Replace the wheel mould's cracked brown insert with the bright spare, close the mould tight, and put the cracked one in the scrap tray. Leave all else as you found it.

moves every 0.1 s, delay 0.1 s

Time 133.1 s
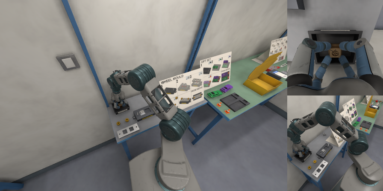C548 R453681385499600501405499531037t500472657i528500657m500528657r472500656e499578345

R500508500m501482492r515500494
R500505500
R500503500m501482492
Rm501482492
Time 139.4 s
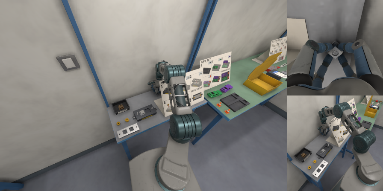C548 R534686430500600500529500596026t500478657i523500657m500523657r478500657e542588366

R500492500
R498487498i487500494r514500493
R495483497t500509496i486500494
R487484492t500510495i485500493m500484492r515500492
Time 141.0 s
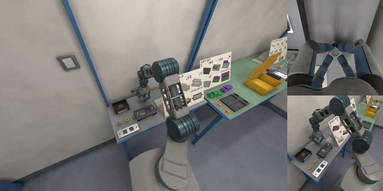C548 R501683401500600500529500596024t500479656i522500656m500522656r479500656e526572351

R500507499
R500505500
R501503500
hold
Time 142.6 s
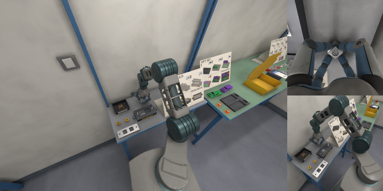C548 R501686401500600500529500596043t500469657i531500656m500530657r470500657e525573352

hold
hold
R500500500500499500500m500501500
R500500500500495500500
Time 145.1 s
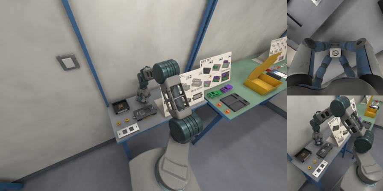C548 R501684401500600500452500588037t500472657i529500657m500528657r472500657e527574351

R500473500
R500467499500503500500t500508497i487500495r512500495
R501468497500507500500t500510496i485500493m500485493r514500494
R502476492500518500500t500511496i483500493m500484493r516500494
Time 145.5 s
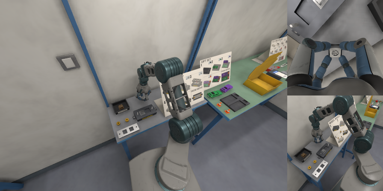C548 R501672401499600500457499590037t500472657i529500657m500528657r472500657e530568346

R504486487500532500500i482500492m500483492r516500493
R506494482499543500500
R507498479499552500500
R507500477499556500500e507491487
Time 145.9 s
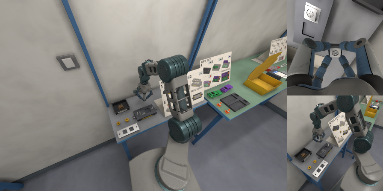C548 R504669394500600500515500599037t500472657i529500657m500528657r473500657e532563341

R507500477500558500500
R508499477500558500500
R507499477499558500500
R507499477499557500500
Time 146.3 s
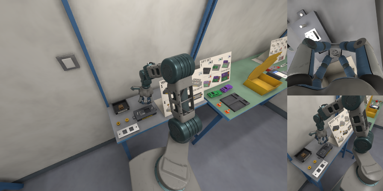C548 R507669384500600500584500554037t500472657i529500657m500528657r473500657e534559334

R508499477500557500500
R507500479500552500500
R505502482500543500500
R504506488499530500500
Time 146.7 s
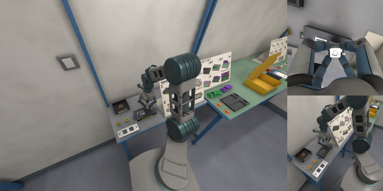C548 R510669375500600501598500482037t500472657i529500657m500528657r473500657e535555328

R503512494499516500500
R501515497499507500500
R500512499
R500506500
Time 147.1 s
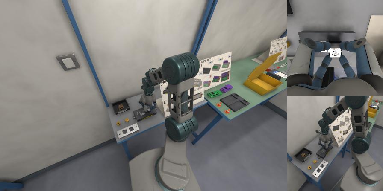C548 R510675373500600499594500467037t500472657i529500657m500528657r473500657e534556331

hold
R500500500
R500499500501500500500
hold
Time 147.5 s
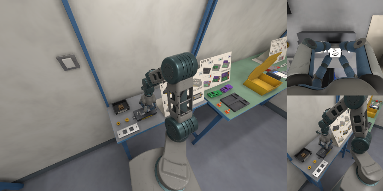C548 R510675373500600500594500467037t500472657i529500657m500528657r473500657e533556331

Ri482499492m501483492r516499493
R500500500i482499492m501483492r516499493
R500502500i482499492m501483492r516499493
R500504500i482499492m501483492r516499493
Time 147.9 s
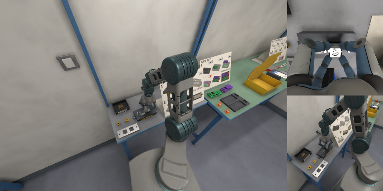C548 R510676374500600500594500467037t500472657i529500657m500528657r473500657e533557331

R500504499i482499492m501483493r516499493e502503503
R501504499i482499492m501483493r516499493
R501504499i482499492m502483493r516499493
R500504500500499500500i482499492m502483492r516499493
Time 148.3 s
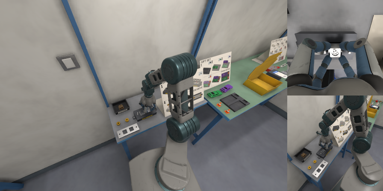C548 R510678373500600500594500467037t500472657i529500657m500528657r473500657e533558333

R499504500i482499492m502483492r516499493
R500504500i482499492m502483492r516499493
R500505500i482499492m502483492r516499493
R500504500i482499492m502483493r516499493
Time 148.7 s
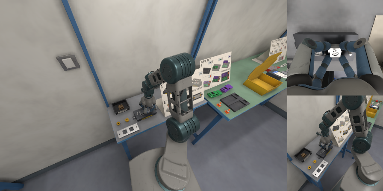C548 R510680373500600500595500468037t500472657i529500657m500528657r473500657e532558334

R500502500i482499492m502483493r516499493
Ri482499492m502483493r516499493
Ri482499492m502483493r516499493
Ri482499492m502483493r516499493
Ri482499492m502483492r516499493
R500499500i482499492m502483493r516499493
Ri482499492m502483493r516499493
Ri482499492m502483493r516499493
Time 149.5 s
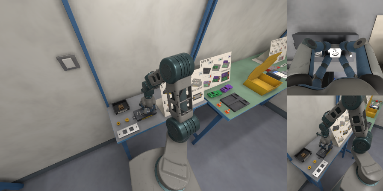C548 R510680373500600500595500468037t500472657i528500657m500528657r473500657e532559334

Ri482499492m502483492r516499493
R500500500t500506498i489499496m501490496r510499496
Rt500501499i498500499m500498499r502500499
Rt500498500i502500500m500502500r498500500
Rt500496500i504500500m500504500r496500500
Rt500494500i506500500m500506500r494500500
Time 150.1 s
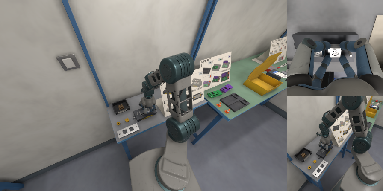C548 R510680373500600500595500468041t500470657i530500657m500530657r471500657e532559334

Rt500494500i506500500m500506500r493500500
Rt500497500i503500500m500504500r496500500
Rr498500500
R500499500
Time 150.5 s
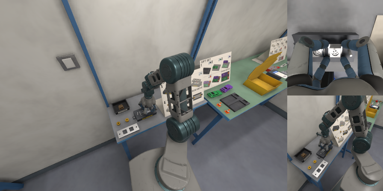C548 R510680373500600500595500468052t500465657i536500657m500536657r465500657e532559334

R500495500
R500488500
R500479500500499500500
R498475498500494500500
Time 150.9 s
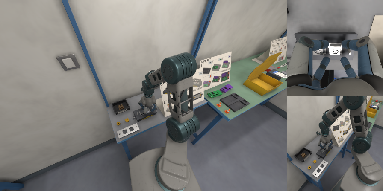C548 R510675373500600500595500468052t500465657i536500657m500536657r465500657e534557331

R494478493500484500500
R489486487501472501500
R484494481502459501500
R481499476503450501500
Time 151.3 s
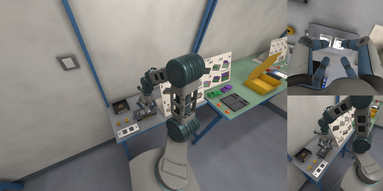C548 R506669368498600502600501507052t500465657i536500657m500536657r465500657e537554324

R478500474503446500500
R478500474504445500500
R478500474504445500500
R479500474504445499500
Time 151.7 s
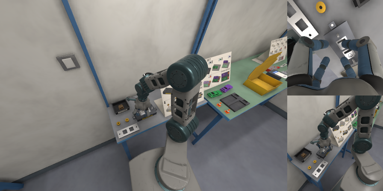C548 R497669357495600506564499577052t500465657i536500657m500536657r465500657e536553318

R478500474505444499500e502501492
R477500475505444498500e501501493
R479500474506445498500e499501493
R478500474506445498500e497500493
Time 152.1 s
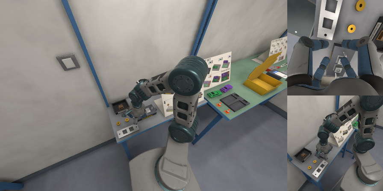C548 R487669346492599509487490599052t500465657i536500657m500536657r465500657e536553315

R478500474506445497500e496499493
R479500475507446496500e493501494
R480502477507450496500e491503494
R484503480506458497500
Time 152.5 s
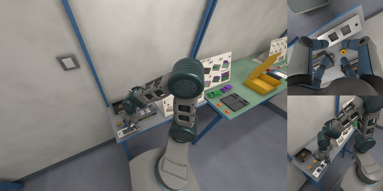C548 R479669336490599512421485559052t500465657i536500657m500536657r465500657e534553312

R489505487504471498500
R493506492502483499500
R497504497501493499500
hold
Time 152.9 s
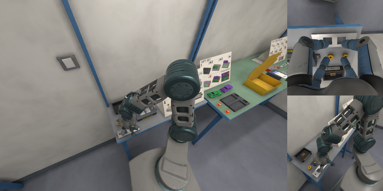C548 R475671332488598513407485532052t500465657i536500657m500536657r465500657e530554311

R500500500500500500500
R500500500
Rt500495500i504500500m500504500r496500500
R500502500499500500500t500484500i516500500m500516500r484500500
R499504501498500498500t500480500i520500500m500520500r480500500
